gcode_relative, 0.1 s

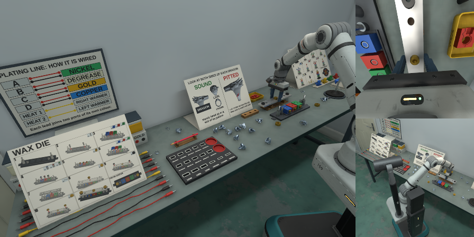R 85 -629 47, 0 0 -100, 44 -90 0, 48. Base. Camera 722 513 670, 1 -85 -53, -100 4 -9

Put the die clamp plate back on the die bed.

G91 G1 X-3.0 Y6.9 Z12.6 A0.0 B0.0 C0.0 S30.3
